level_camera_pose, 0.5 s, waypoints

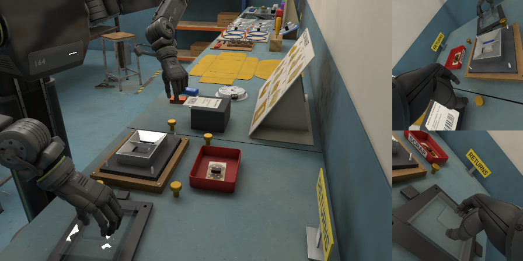R -184 429 436, 0 100 0, 100 0 -10, 39, tips 14 13 105, 17 64 105, 3 64 105, -11 64 102, -24 61 92. L -74 356 878, 0 100 0, -50 0 87, 22, tips 13 -16 105, 13 -63 105, 5 -37 62, -8 -34 56, -18 -33 50. Base. Camera 473, 0 47 88, 100 1 0
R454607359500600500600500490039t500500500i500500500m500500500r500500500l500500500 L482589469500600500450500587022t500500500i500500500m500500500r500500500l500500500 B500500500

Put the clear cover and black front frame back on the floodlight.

R454592363500600500599500487024t501527493i500484497m500491498r500497499l501498500 Li499500500r499500500
